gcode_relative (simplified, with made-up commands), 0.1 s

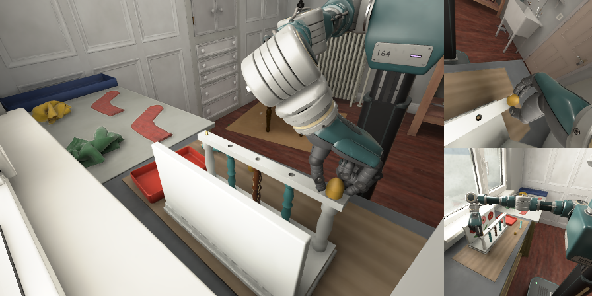R 622 62 212, -1 1 -100, -61 79 1, 30, tips 15 25 124, 24 70 126, 6 69 125, -10 41 57, -22 41 52. Base. Camera 952 134 484, -59 -59 -55, -68 73 -5

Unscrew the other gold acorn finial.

G91 G1 X-0.2 Y-0.7 Z0.1 A-0.1 B0.0 C-5.7 S29.7
M100 (little) -0.1 -0.2 1.1
